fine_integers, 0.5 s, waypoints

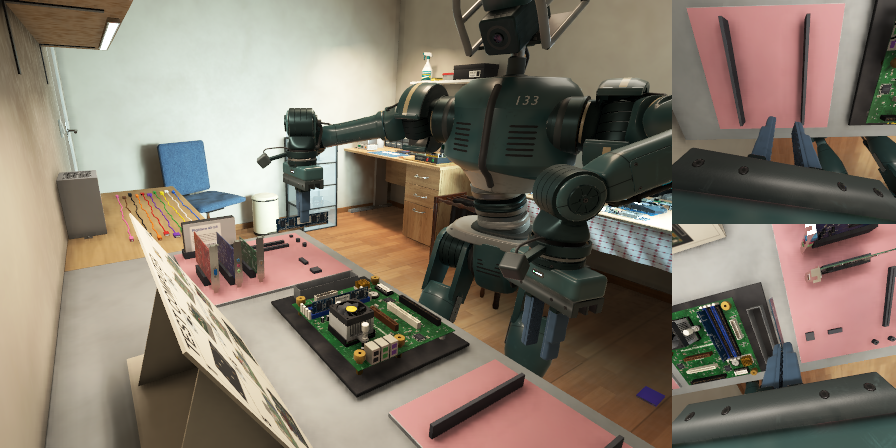R 409 -301 185, 0 1 -100, -29 -96 0, 1. L 476 229 130, -1 1 -100, -52 -85 0, 24. Base. Camera 1000 319 443, -71 -63 -31, -66 75 1
40929,-30057,18507,-31023,4627,76,136,47613,22869,13029,-30194,8517,127,2379,0,0,0

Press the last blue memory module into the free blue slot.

44738,-18944,21666,-31048,4637,99,36,47620,22873,13029,-30201,8519,121,2379,-1,0,0
